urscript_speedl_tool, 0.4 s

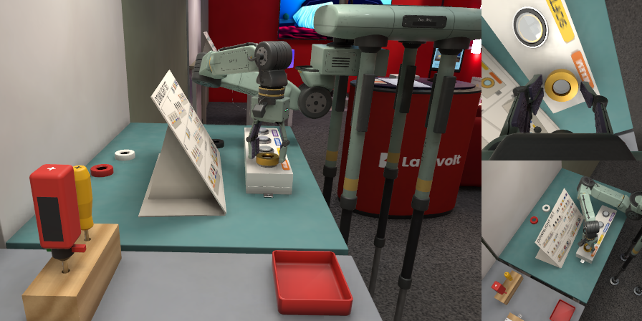R 79 327 964, 0 100 0, 89 0 -45, 67. Base. Camera 413, 1 34 94, 100 -3 0

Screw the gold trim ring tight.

speedl(in_tool([-0.001, 0.001, 0.001, 0.00, 0.00, -1.41]), a=5)
rq_move(142)
set_base([0.000, 0.000, 0.000])
